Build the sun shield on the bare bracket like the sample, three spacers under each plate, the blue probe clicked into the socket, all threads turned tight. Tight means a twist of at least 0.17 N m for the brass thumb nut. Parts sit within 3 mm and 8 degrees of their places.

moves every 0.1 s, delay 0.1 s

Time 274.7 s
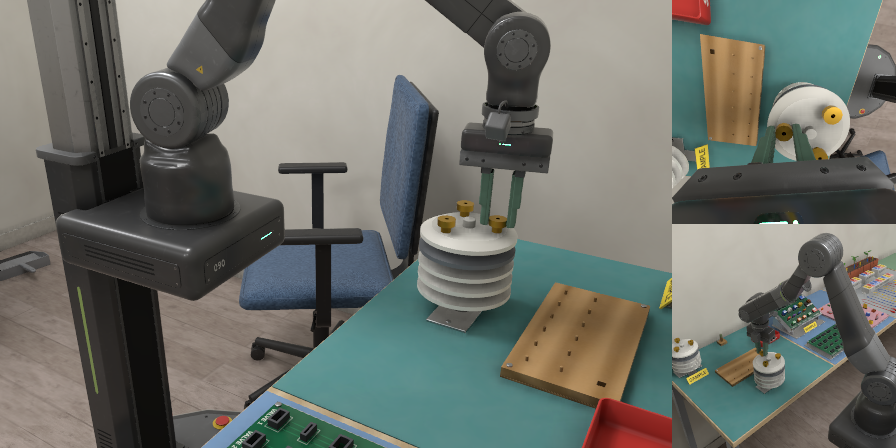C523 R555584447500600500409500541024e495463480

R499500502500557500500
R499500502500557500500
R499500502500557500500
R499500502500553500500
R499500502500533500500
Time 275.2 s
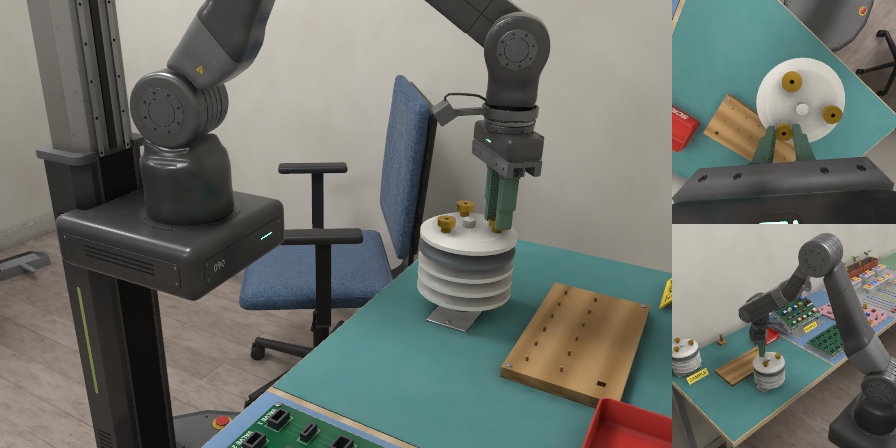C523 R555584447500600500491500600024e495463480

R499500501500512500500
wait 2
R499500502500499500510
R499500502500499500506
R499500502500497500500
R499500502500492500500
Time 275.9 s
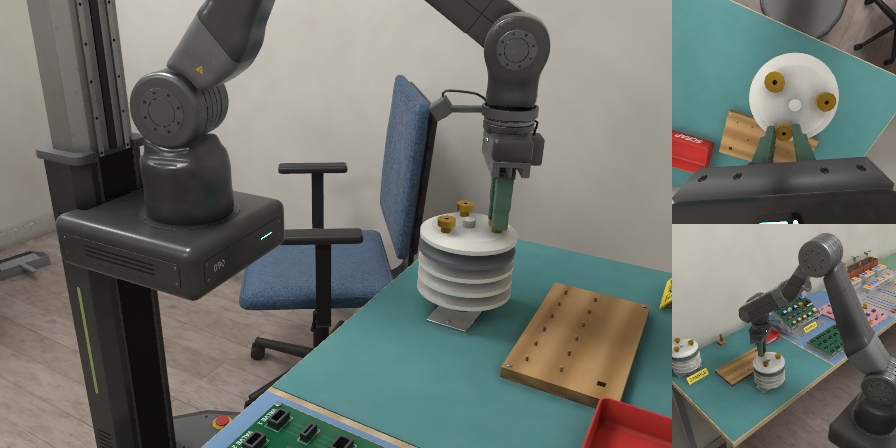C523 R555584447500600500511500599024e495463480

R499499501500473500500
R499499499500454500500
R499499499500445500500
R499500500500443500500
R499499500500443500500
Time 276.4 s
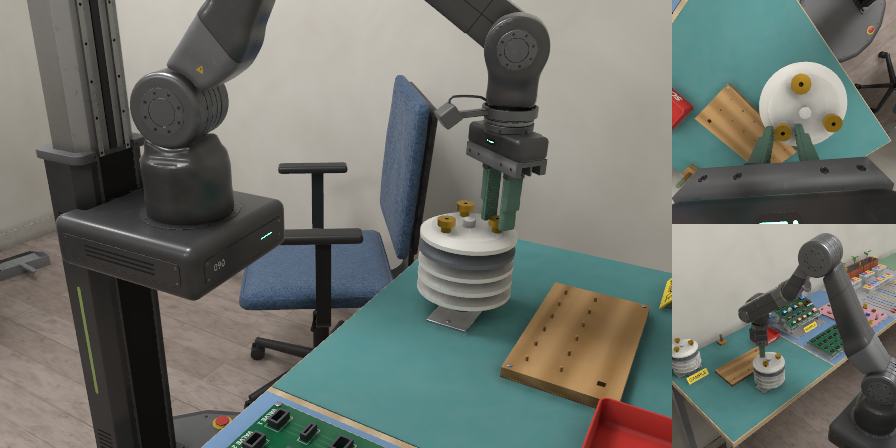C523 R555584447500600500453500589030e496463480

R499499500500443500500
R499499500500443500500
R499500500500444500500
R499499500500444500500
R499499499500443500500
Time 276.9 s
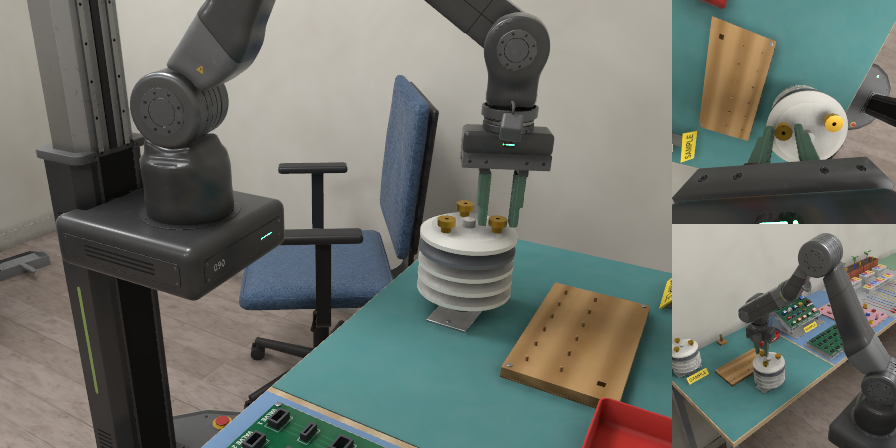C523 R555584447500600500400500503030e496463481

R499499499500443500500
R499500500500443500500
R499500500500443500500
R499499500500443500500
R500499500500444500500
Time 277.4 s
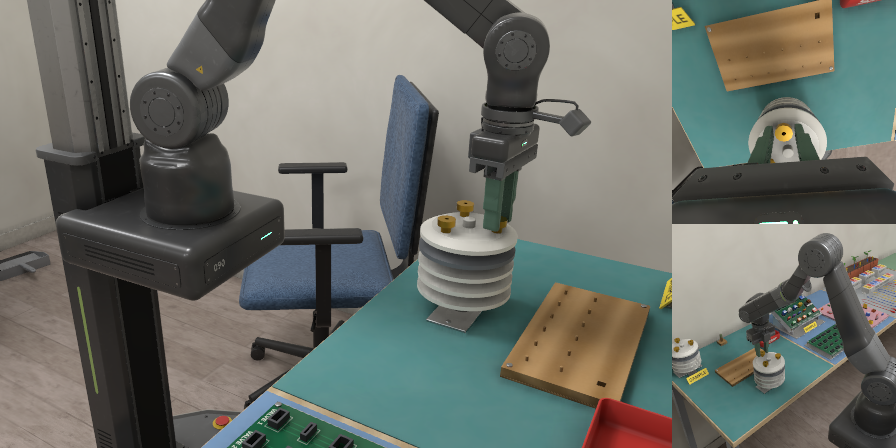C523 R555584447500600500448500414030e495463480

R500499501500444500500
R499500501500443500500
R499499500500443500500
R499499500500443500500
R499499500500443500500
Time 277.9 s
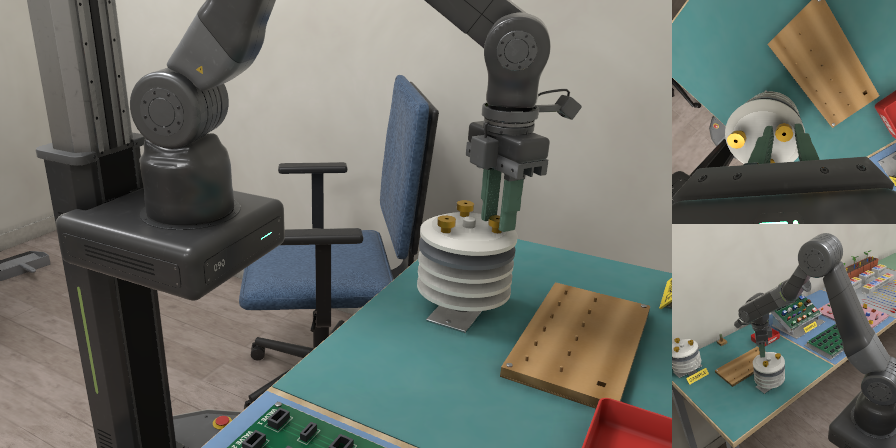C523 R555584447500600500549500413030e496463480

R499500501500443500500
R499500501500444500500
R499499501500444500500
R499499500500443500500
R499499500500443499500
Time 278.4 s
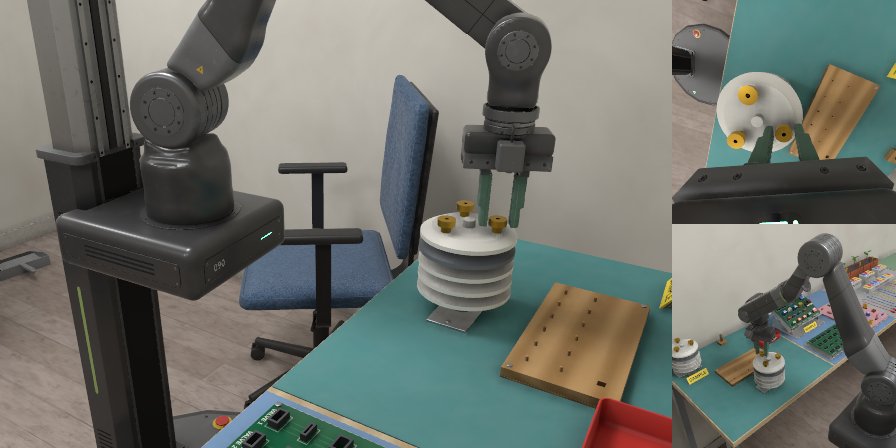C523 R555584447500600500600500499030e496463480

R499499500500443499500
R499499501500443500500
R499499501500447500500
R499500500500467500500
R499500500500488500500
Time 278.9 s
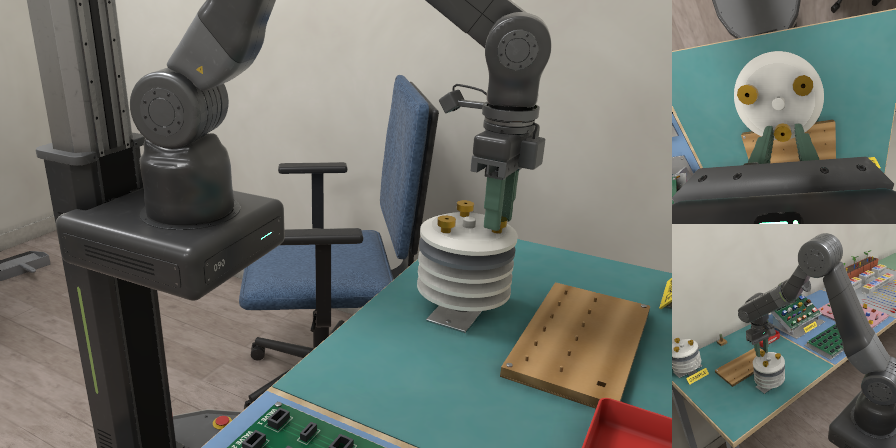C523 R556584447500600500551500586030e496463480

R499499500
hold
hold
hold
R499500500500501500485
hold
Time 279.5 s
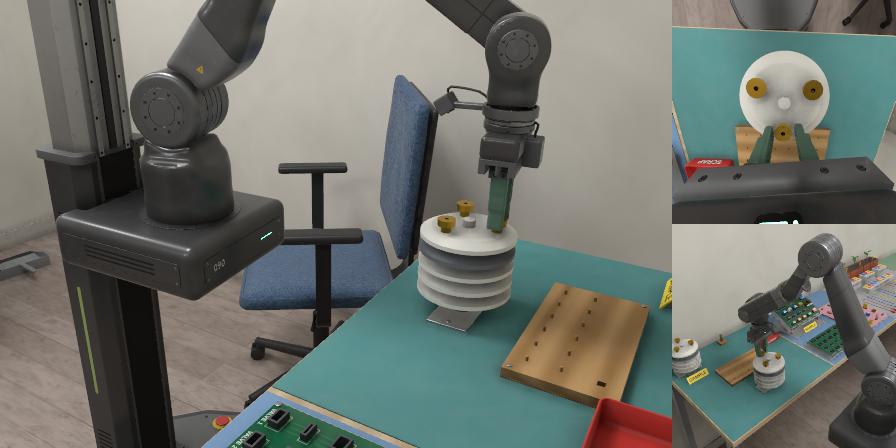C523 R555584447500600500542500591030e496463480

R499499500500502499500
R499499500500508499500
R499499501500527500500
R499499501500546500500
R499499501500555500500
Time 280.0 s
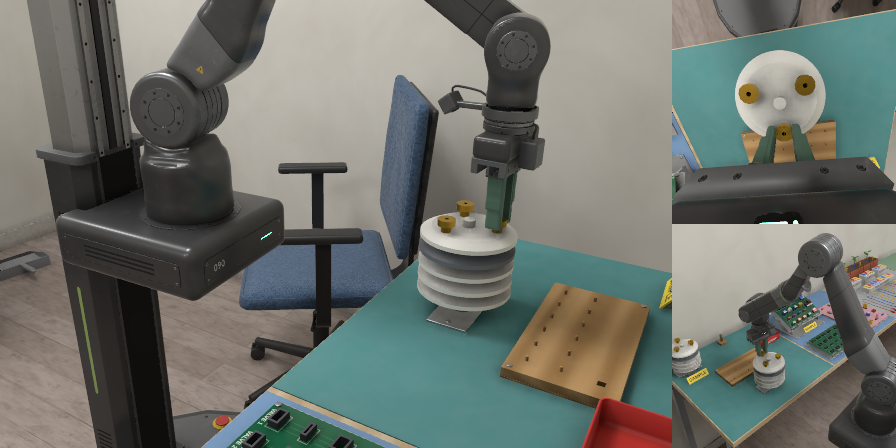C523 R555584447500600500565500576022e496463480

R500499501500557500490
R500499501500557500500
R500499501500557500500
R500499501500557500500
R500499501500557500500
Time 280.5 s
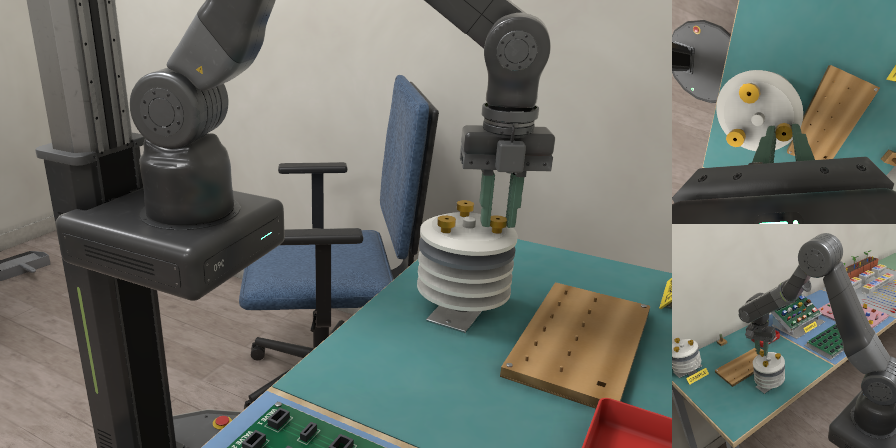C523 R555584447500600500598500481022e496463480

R500499501500557500500
R500499500500557500500
R499499500500557500500
R499499500500557500500
R499499500500557500500
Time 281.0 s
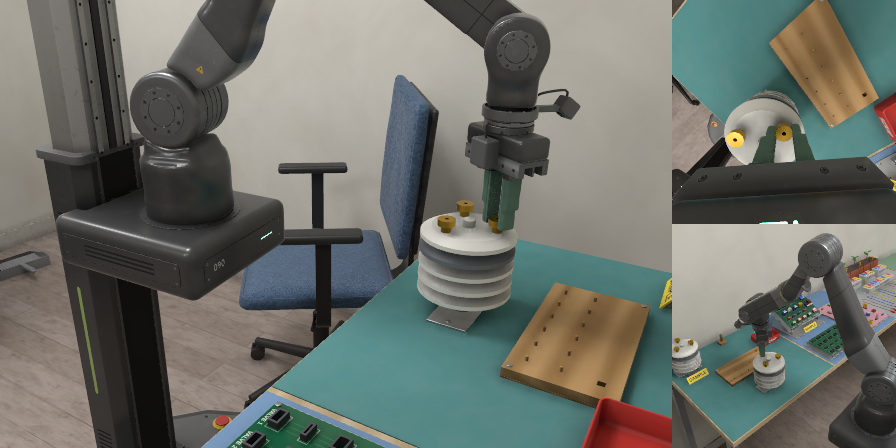C523 R555584447500600500532500405022e496463480

R499499500500557500500
R499499500500557500500
R499499500500557500500
R499499501500557500500
R499499501500557499500
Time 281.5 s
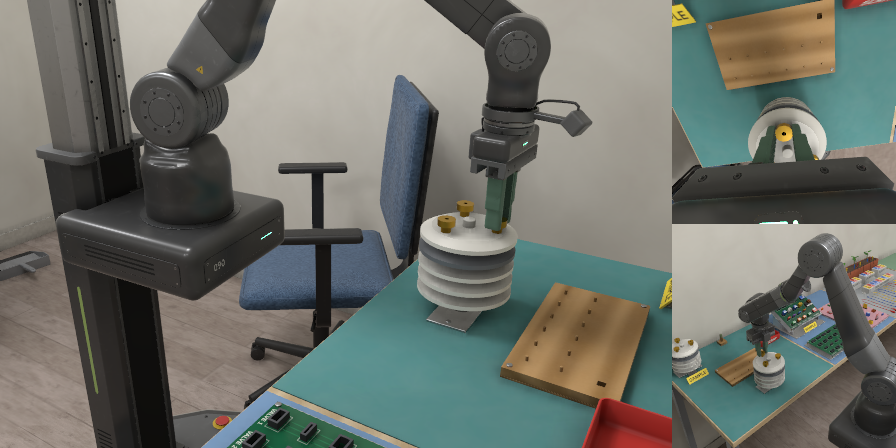C523 R555584447500600500433500426022e496463480

R499499501500556499500
R498499501500556500500
R498499501500557500500
R498499501500557500500
R498499501500557500500
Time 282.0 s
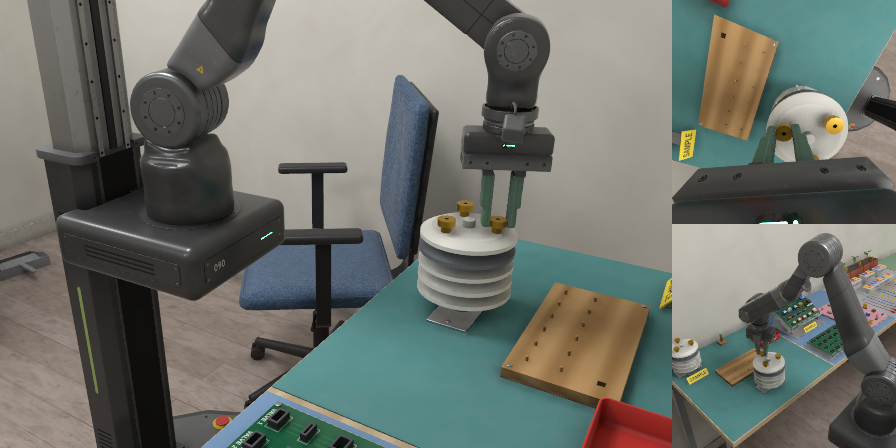C523 R555584447500600500402500521022e496463480

R498499501500557500500
R499499501500557500500
R499500501500557500500
R499500501500557499500
R499500501500553499500
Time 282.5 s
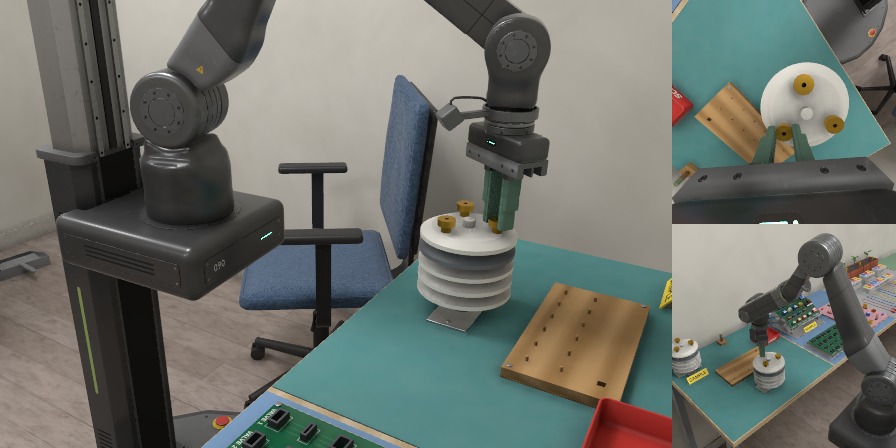C523 R555584447500600500471500596022e496463480

R499500501500533500500
R499499501500512500500
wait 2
R499499502500499500510
R499499502500499500508
R499499502500497500500
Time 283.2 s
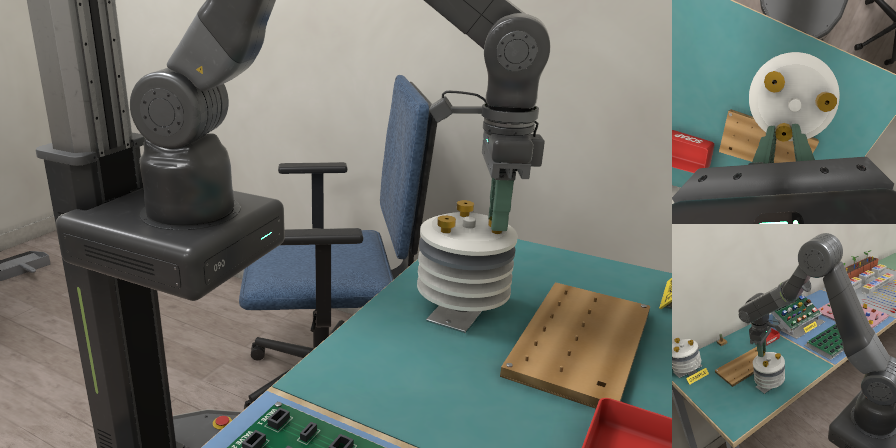C523 R555584447500600500510500599022e496463480

R499499502500491500500
R499499501500472500500
R498500500500453500500
R498500499500443500500
R499499499500441500500
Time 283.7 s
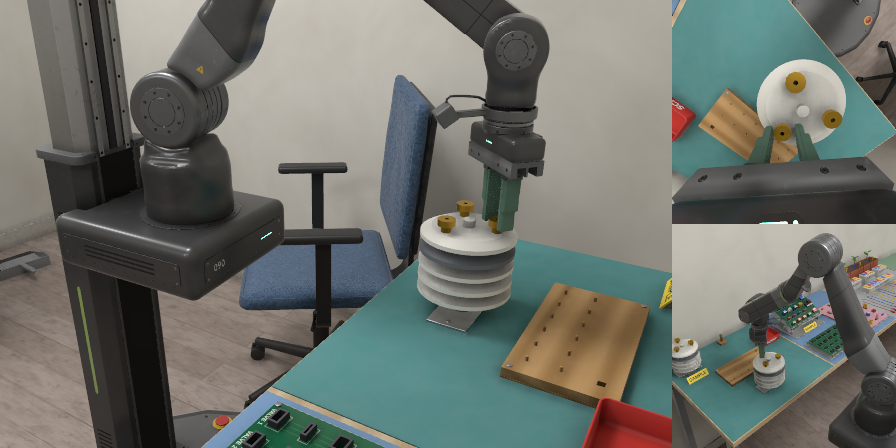C523 R555584447500600500461500592030e496463481

R499499500500441500500
R499499500500442500500
R499499500500442500500
R499499500500441500500
R499500500500441500500
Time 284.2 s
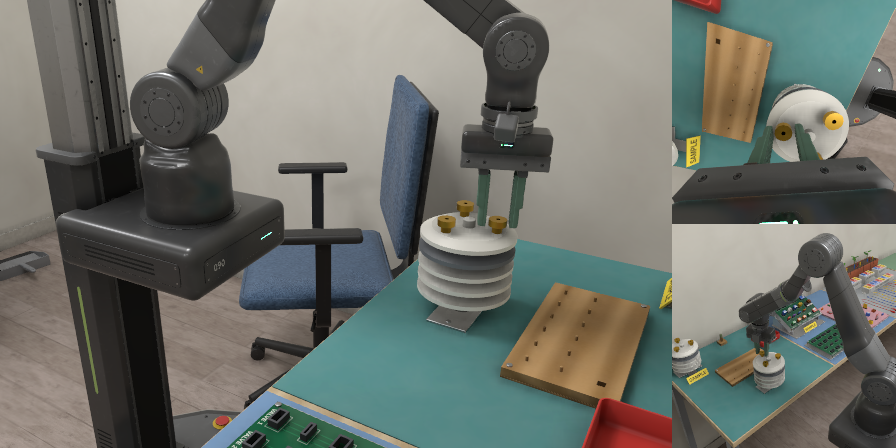C523 R555584447500600500400500508030e495463480

R499500500500441500500
R499499500500441500500
R499499500500441500500
R499499500500442500500
R500499500500442500500
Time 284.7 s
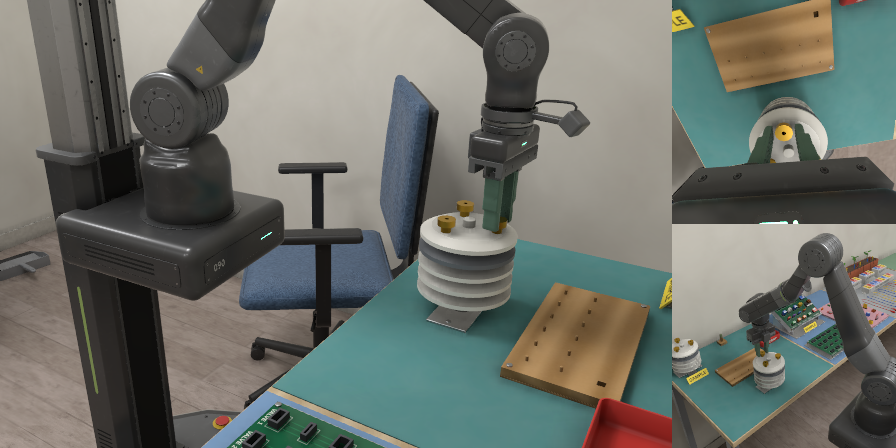C523 R555584447500600500447500415030e495463480

R500499500499441500500
R499500500499441500500
R499500500500441500500
R499499500500441500500
R500499500500441500500
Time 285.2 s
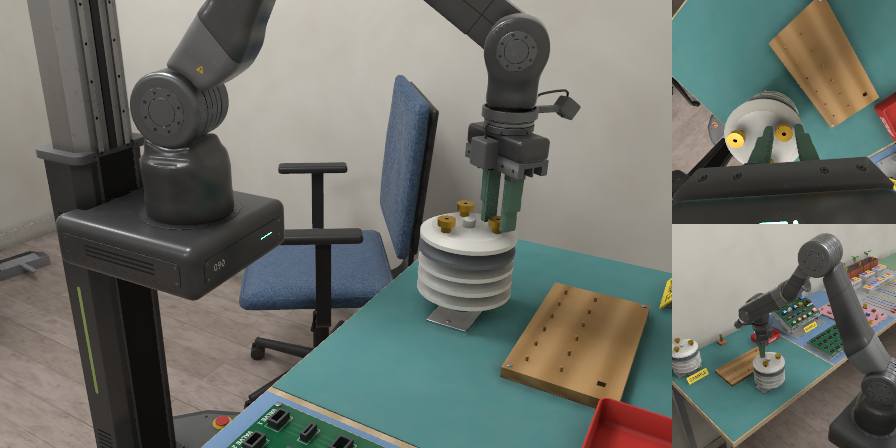C523 R555584447500600500551500414030e496463480

R499499501500442500500
R499500501500442500500
R499499501500441500500
R499499501500441500500
R499499500500441500500
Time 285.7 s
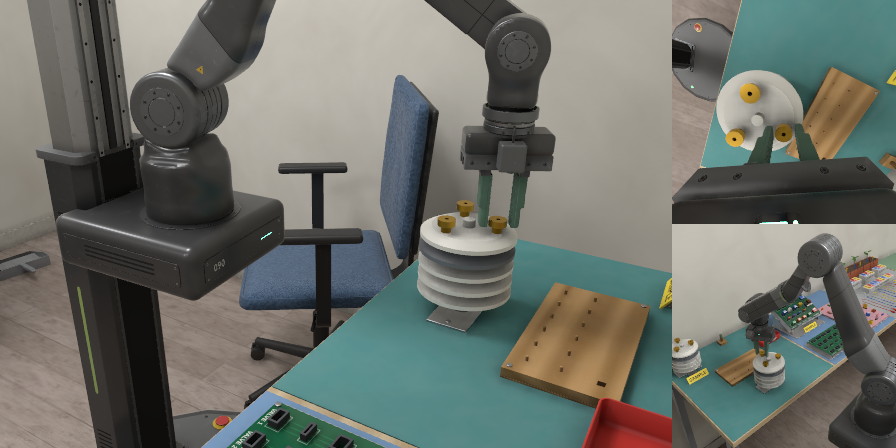C523 R556584447500600500600500505030e496463480

R499500500500441499500
R499500500500446499500
R499499500500466500500
R499499500500487500500
hold
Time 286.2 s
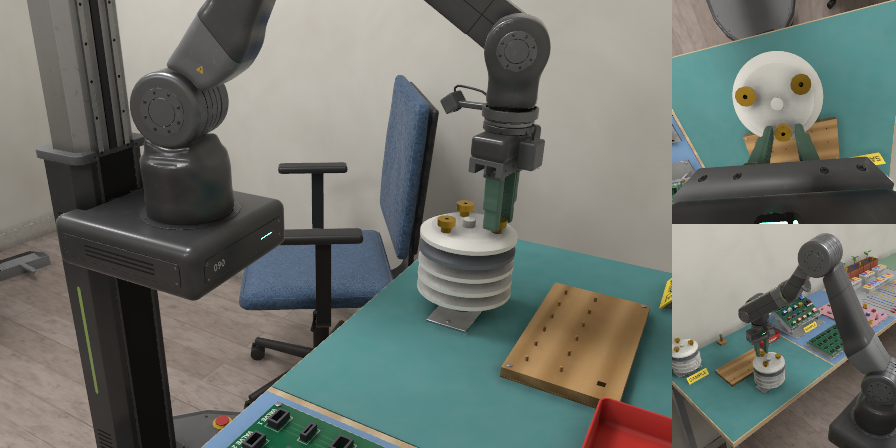C523 R556584447500600500562500579030e496463480

hold
R499498501500501500485
hold
R499499500500503500500
R499499500500508500500
R500499501500526499500
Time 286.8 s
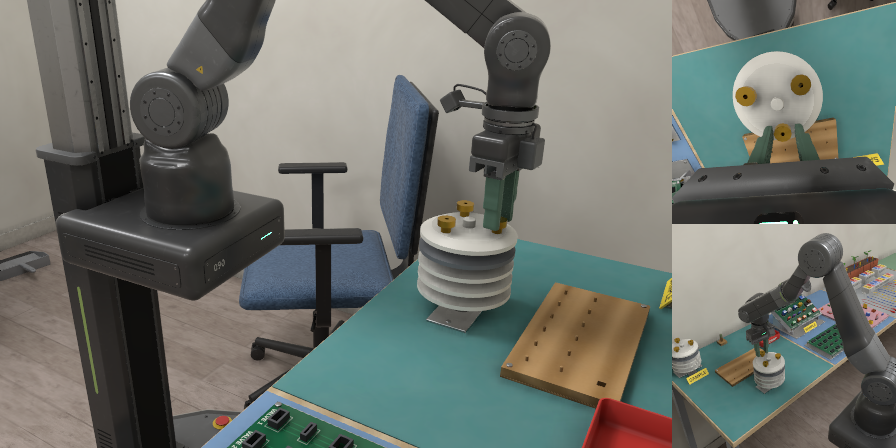C523 R555584447500600500563500578024e496463480

R500499501500544500500
R500499501500553500500
R500500501500554500500
R500500500500554500500
R500500500500555500500
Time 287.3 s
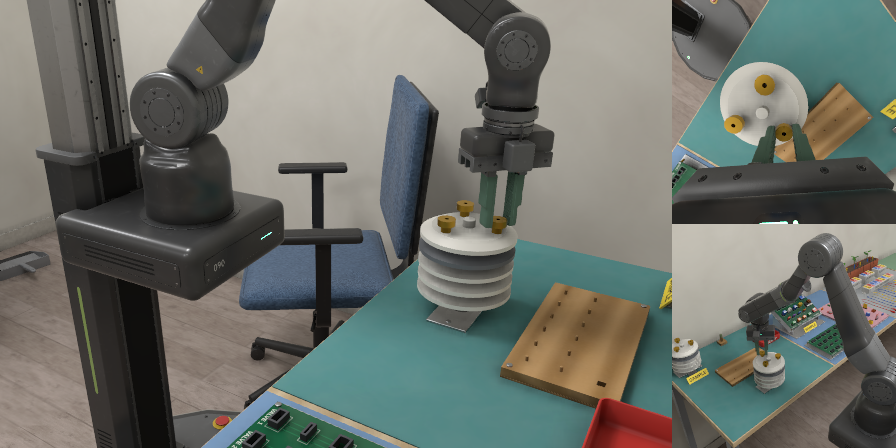C523 R555584447500600500599500514024e496463480

R500500500500555500500
R500500500500555500500
R499500500500555500500
R499500500500554500500
R499500500500554500500
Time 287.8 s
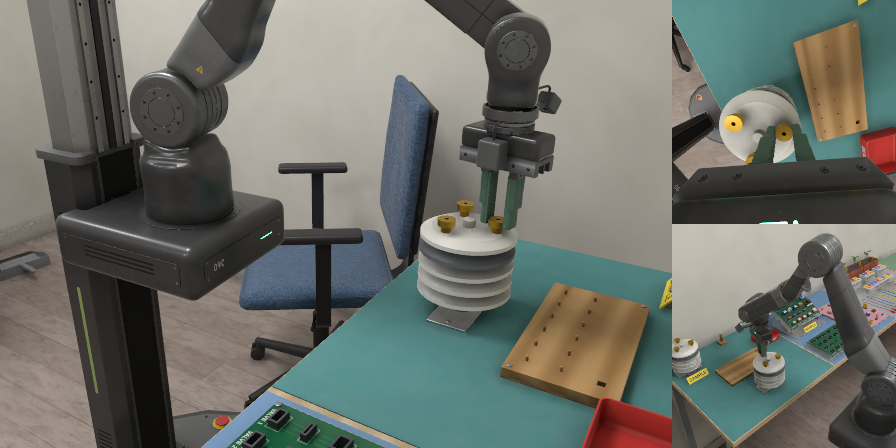C523 R555584447500600500564500423024e496463480

R499500500500555500500
R499500500500555500500
R498500500500554500500
R498500500500554500500
R498500501500554500490
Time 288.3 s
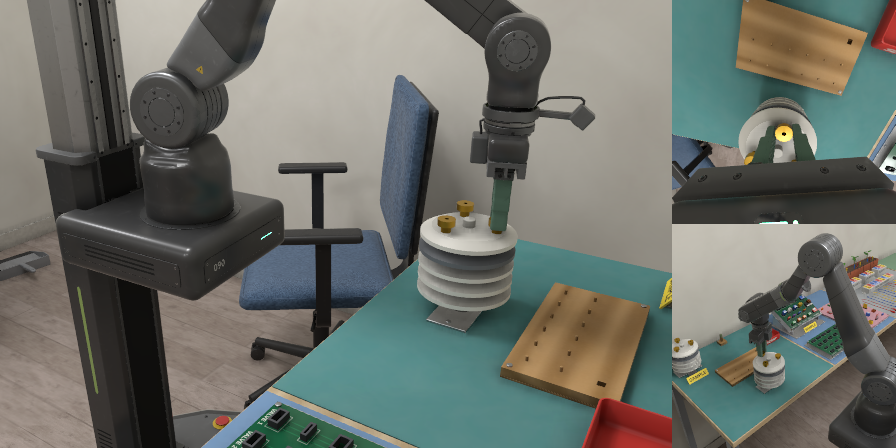C523 R555584447500600500469500405023e496463480

R498500501500555500500
R499500501500556500500
R499500501500556500500
R499500501500552500500
R499500500500534500500
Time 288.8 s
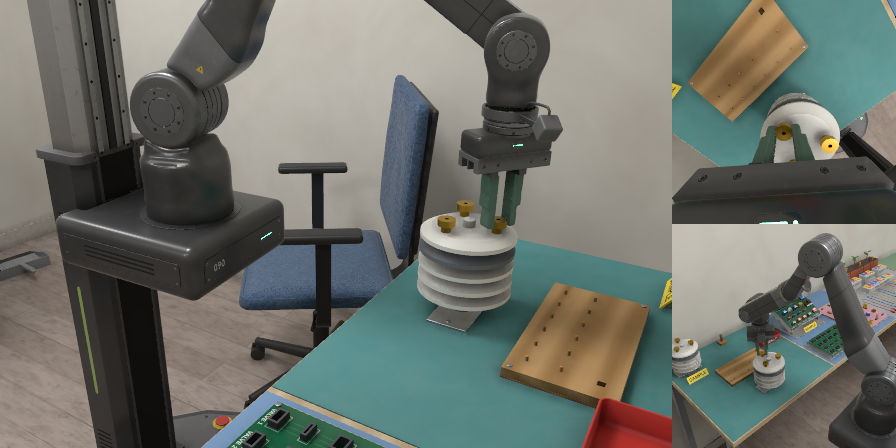C523 R555584447500600500406500465022e496463480

R499500500500514500490
hold
hold
hold
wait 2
R498499500500523500500
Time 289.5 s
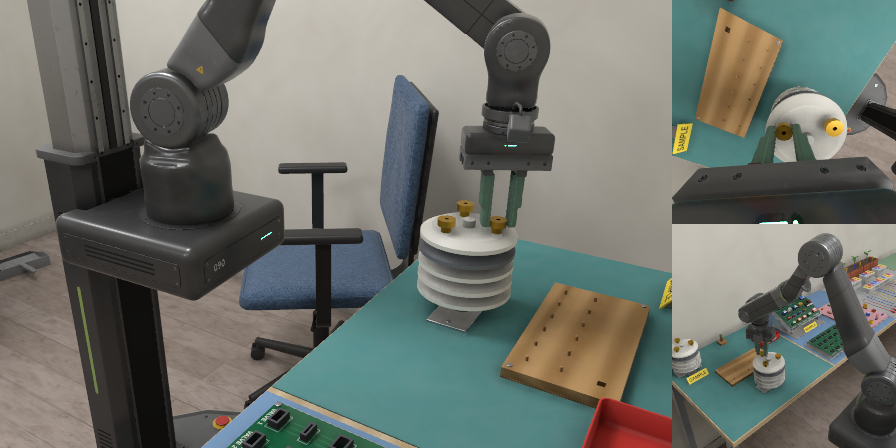C523 R555584447500600500400500504024e496463480

R498499500500544500500
R498499500500553500500
R498499500500550500500
R498499501500532500500
R498499501500513500500
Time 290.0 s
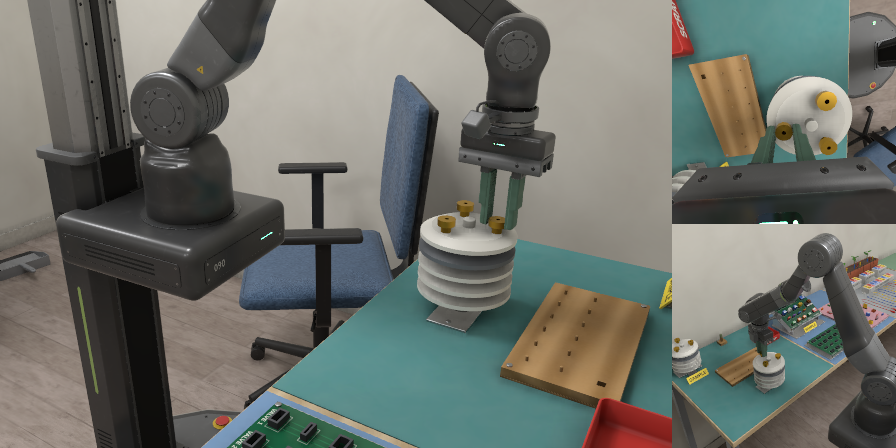C523 R556584447500600500424500565024e496463480

hold
hold
hold
R498499500500501500516
hold
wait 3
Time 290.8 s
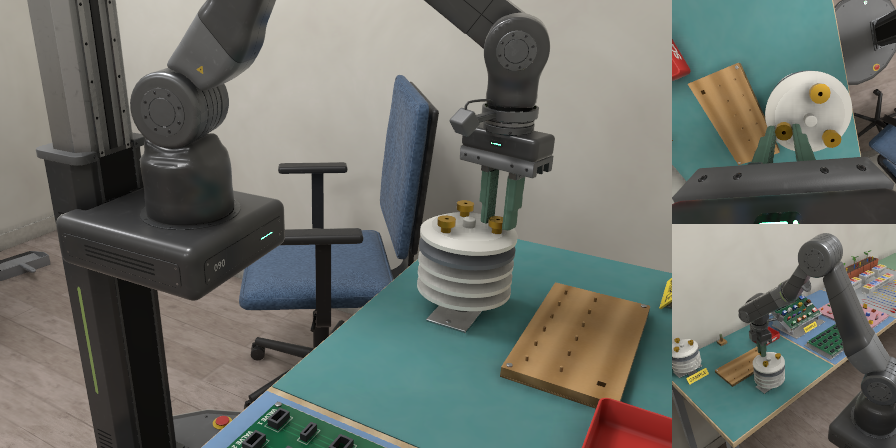C523 R556584447500600500432500573024e495463480

hold
R499493500
R499482501
R497470502
R493461503
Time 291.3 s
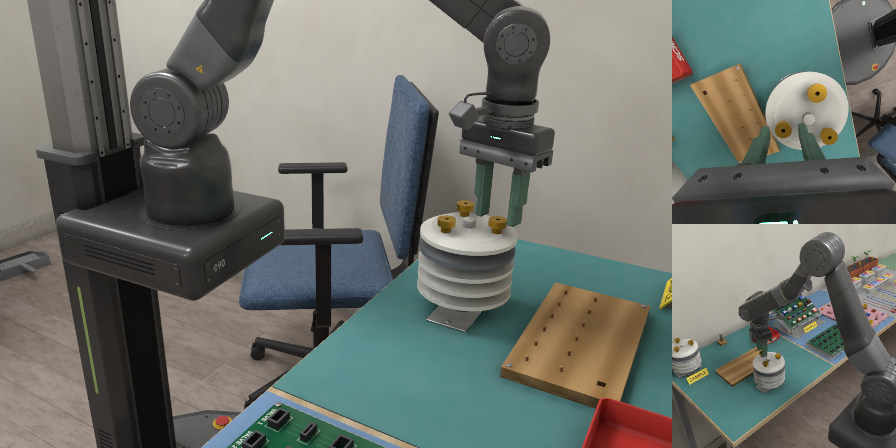C523 R555581447500600500432500574040e493461481

R487457505
R480459508
R476466509
R477476509
R484486507
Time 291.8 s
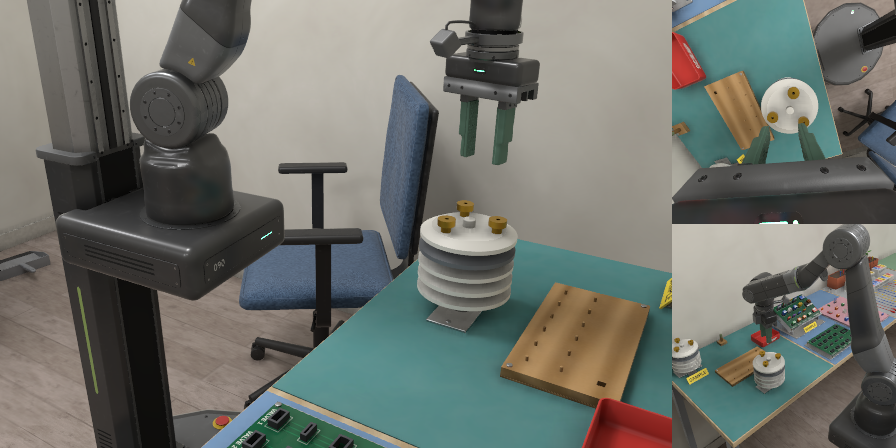C523 R548560450501600500432501574040e477453486

R492494503
hold
hold
hold
hold
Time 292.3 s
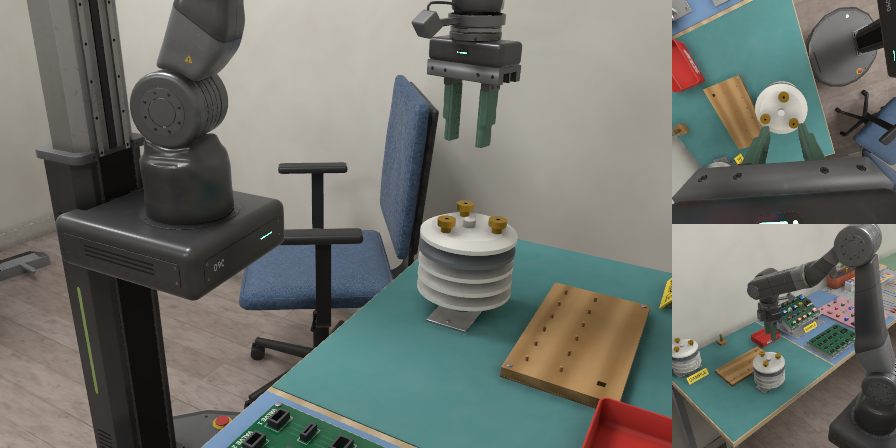C523 R544557452500600500432500574040e472451487

hold
hold
hold
hold
hold
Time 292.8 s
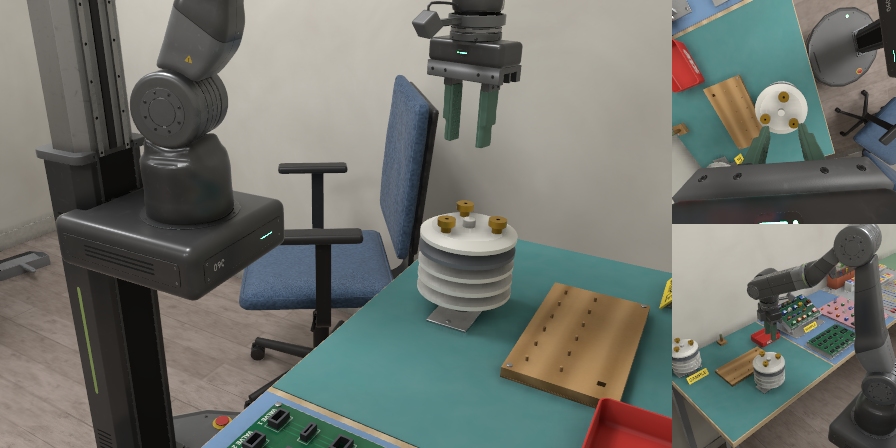C523 R544557452500600500432500574040e472451487

hold
hold
hold
hold
hold
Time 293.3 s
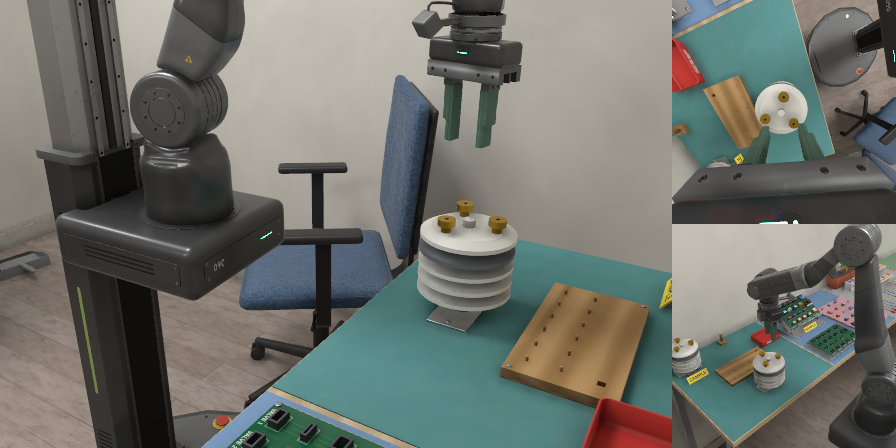C523 R544557452500600500432500574040e472451487

done
